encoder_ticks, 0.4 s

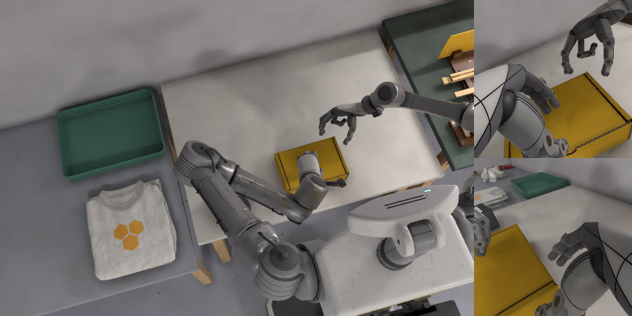R joints 44 53 -69 83 -55 42 154, 536 -108 92, -48 44 -76, 71 70 -5, 70, tips 12 8 134, 26 94 136, 7 94 136, -11 43 71. L joints 71 36 -115 137 4 -87 141, 424 -4 122, 5 -28 -96, -100 0 -5, 46, tips 13 -19 134, 26 -81 135, 7 -81 135, -11 -44 71. Torso joints 823. Base. Camera -37 299 1561, 37 -4 -93, -26 -96 -6
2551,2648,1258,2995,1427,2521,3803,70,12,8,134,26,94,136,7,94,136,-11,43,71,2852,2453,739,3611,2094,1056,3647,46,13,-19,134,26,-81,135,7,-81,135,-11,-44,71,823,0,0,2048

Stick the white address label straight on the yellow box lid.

2567,2719,1229,3100,1372,2421,3968,69,12,8,133,26,93,136,7,94,136,-11,43,71,2751,2405,780,3601,2019,885,3571,30,14,-27,134,26,-72,135,7,-71,135,-11,-44,71,824,0,0,2048
